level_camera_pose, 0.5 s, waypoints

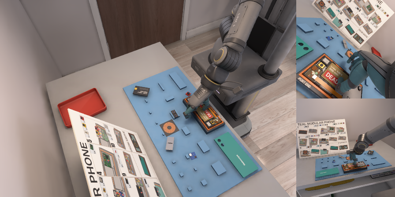R 144 640 389, 7 99 -10, -90 2 -44, 33, tips 12 8 91, 13 70 93, 6 37 62. Base. Camera 1490, -3 81 59, 100 4 0
R536660347507599490410502456033t500500500i500500500m500500500 B500500500

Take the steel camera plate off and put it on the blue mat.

R536658347505599489410500456033t501499501
